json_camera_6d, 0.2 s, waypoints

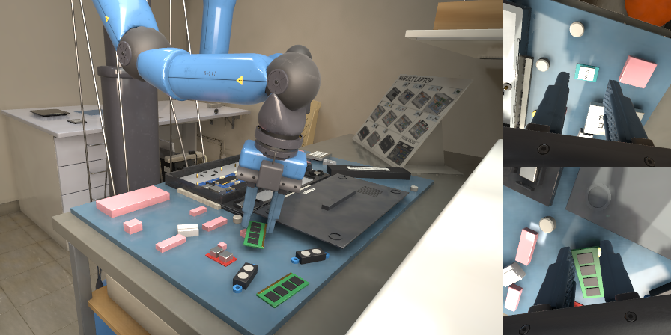R 11 84 543, -19 90 40, 97 22 -4, 29. L 115 -86 996, -5 95 30, 57 -22 79, 38. Base. Camera 277, 5 -95 -30
{"right": {"position": [0.011, 0.084, 0.543], "rotation": [0.122, -0.379, 0.917, 0.974, 0.225, -0.037], "gripper": 0.029}, "left": {"position": [0.115, -0.086, 0.996], "rotation": [-0.821, -0.210, 0.531, 0.569, -0.218, 0.793], "gripper": 0.038}, "base": [0.000, 0.000, 0.000]}

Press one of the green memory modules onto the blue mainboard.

{"right": {"position": [0.013, 0.069, 0.539], "rotation": [0.112, -0.317, 0.942, 0.989, 0.127, -0.075], "gripper": 0.000}, "left": {"position": [0.115, -0.086, 0.996], "rotation": [-0.821, -0.209, 0.531, 0.568, -0.218, 0.793], "gripper": 0.038}, "base": [0.000, 0.000, 0.000]}
